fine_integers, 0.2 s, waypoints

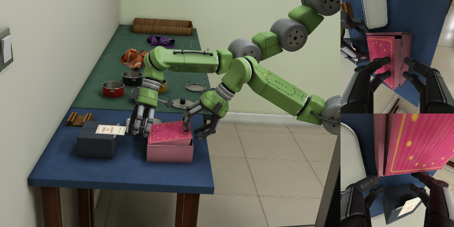R 724 -65 46, 29 38 -88, -10 92 37, 60, tips 19 -38 147, 18 38 147, -18 38 147, -18 -38 147. L 550 -9 80, 55 -7 -83, -82 10 -56, 28, tips 19 22 147, 18 -23 147, -18 -23 146, -18 21 146. Base. Camera 821 1095 652, -16 -90 -42, -99 15 5
72375,-6520,4594,-594,27816,5543,5999,1866,-3778,14665,1842,3821,14655,-1842,3783,14661,-1842,-3773,14661,54973,-926,8006,-17832,20072,-6157,2834,1874,2155,14701,1842,-2279,14700,-1842,-2254,14645,-1842,2124,14646,0,0,0

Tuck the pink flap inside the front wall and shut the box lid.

72385,-6513,4574,-603,27815,5544,6014,1866,-3840,14678,1842,3882,14658,-1842,3819,14697,-1842,-3780,14659,54910,-900,7276,-17953,20228,-5906,2555,1879,2169,14704,1842,-2065,14661,-1842,-2052,14644,-1842,2101,14628,-7,3,1
